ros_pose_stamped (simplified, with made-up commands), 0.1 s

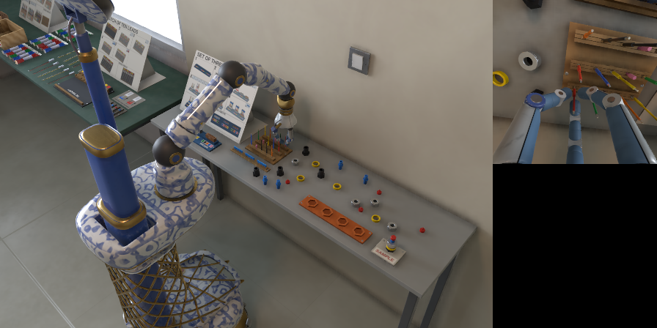R 596 -71 838, 0 -1 -100, 35 94 -1, 12, tips 0 -14 147, 12 7 147, -12 7 147. Base. Camera -623 -1099 2099, 52 55 -66, 70 -72 -4
pose: {position: {x: 0.5962, y: -0.0711, z: 0.8377}, orientation: {x: -0.179, y: -0.984, z: 0.003, w: 0.001}}
gripper: {position: 0.0119}
thumb: {thumb_x: 0.0000, thumb_y: -0.0142, thumb_z: 0.1468}
index: {index_x: 0.0120, index_y: 0.0068, index_z: 0.1469}
middle: {middle_x: -0.0120, middle_y: 0.0071, middle_z: 0.1467}
base: {forward: 0.0000, left: 0.0000, turn_left: 0.000}

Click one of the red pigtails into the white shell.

pose: {position: {x: 0.5963, y: -0.0711, z: 0.8378}, orientation: {x: -0.179, y: -0.984, z: 0.003, w: 0.001}}
gripper: {position: 0.0016}
thumb: {thumb_x: 0.0000, thumb_y: -0.0082, thumb_z: 0.1468}
index: {index_x: 0.0073, index_y: 0.0038, index_z: 0.1468}
middle: {middle_x: -0.0081, middle_y: 0.0042, middle_z: 0.1466}
